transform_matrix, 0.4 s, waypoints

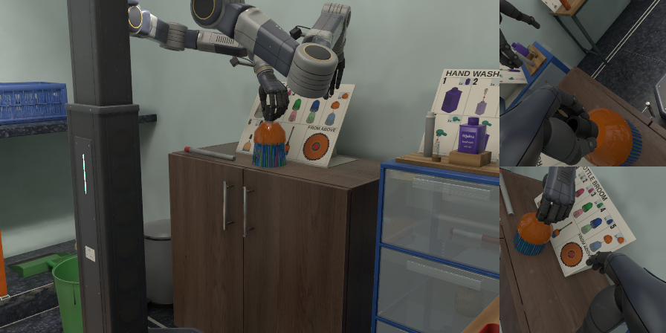R 430 -276 246, 0 0 -100, 77 63 0, 96, tips 15 -22 118, 21 115 118, 4 116 120, -12 116 116, -28 110 98. L 473 -30 169, 2 4 -100, 29 95 4, 26, tips 17 -27 124, 22 -68 125, 4 -68 125, -13 -62 122, -28 -64 109. Base. Camera -756 -1115 344, 71 68 -21, 69 -72 0
right matrix: -0.634 0.774 -0.001 0.430 0.774 0.634 0.000 -0.276 0.000 -0.001 -1.000 0.246; gripper: 0.096; thumb: 0.015 -0.022 0.118; index: 0.021 0.115 0.118; middle: 0.004 0.116 0.120; ring: -0.012 0.116 0.116; little: -0.028 0.110 0.098
left matrix: -0.955 0.294 0.020 0.473 0.295 0.955 0.037 -0.030 -0.008 0.041 -0.999 0.169; gripper: 0.026; thumb: 0.017 -0.027 0.124; index: 0.022 -0.068 0.125; middle: 0.004 -0.068 0.125; ring: -0.013 -0.062 0.122; little: -0.028 -0.064 0.109
base: 0.000 0.000 0.000

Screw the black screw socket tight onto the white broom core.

right matrix: -0.634 0.774 -0.002 0.431 0.774 0.634 0.000 -0.276 0.001 -0.001 -1.000 0.245; little: -0.028 0.113 0.096
left matrix: -0.419 0.908 0.017 0.476 0.907 0.418 0.046 -0.029 0.035 0.034 -0.999 0.163; gripper: 0.012; thumb: 0.018 -0.065 0.107; index: 0.020 -0.044 0.117; middle: 0.005 -0.054 0.120; little: -0.028 -0.065 0.109
